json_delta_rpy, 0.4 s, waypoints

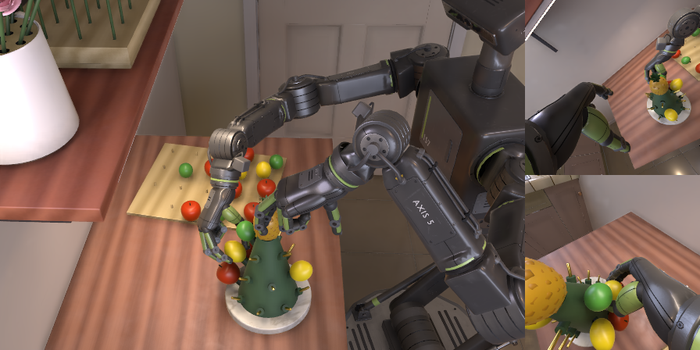R 565 107 125, -40 44 -81, 89 39 -23, 31, tips 15 23 124, 24 68 126, 6 69 125, -10 43 56, -22 42 51. L 471 281 362, 0 0 -100, -96 26 0, 96, tips 15 11 123, 24 -105 124, 6 -105 125, -10 -40 66, -21 -39 60. Base. Camera 623 878 1015, -11 -74 -66, -99 17 -2

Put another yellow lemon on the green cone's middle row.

{"right": {"position": {"x": 1.3, "y": -1.2, "z": 2.4}, "grip": 0.42, "thumb": {"thumb_x": -0.1, "thumb_y": -7.1, "thumb_z": 0.2}, "index": {"index_x": 0.2, "index_y": 8.5, "index_z": 0.0}, "middle": {"middle_x": -0.2, "middle_y": 7.0, "middle_z": 0.1}, "ring": {"ring_x": -0.2, "ring_y": -0.6, "ring_z": 0.6}, "little": {"little_x": 0.7, "little_y": -0.8, "little_z": 0.7}}, "left": {"position": {"x": 0.1, "y": 0.0, "z": 0.0}, "rotation": {"roll": 0.0, "pitch": -0.1, "yaw": 0.0}, "thumb": {"thumb_x": 0.0, "thumb_y": 0.7, "thumb_z": 0.1}, "index": {"index_x": -0.4, "index_y": -0.2, "index_z": -0.1}, "middle": {"middle_x": 0.0, "middle_y": 0.2, "middle_z": 0.0}, "ring": {"ring_x": -0.1, "ring_y": -0.1, "ring_z": -0.1}, "little": {"little_x": 0.4, "little_y": 0.0, "little_z": 0.3}}, "base": {"forward": 0.0, "left": 0.1, "turn_left": 0.0}}
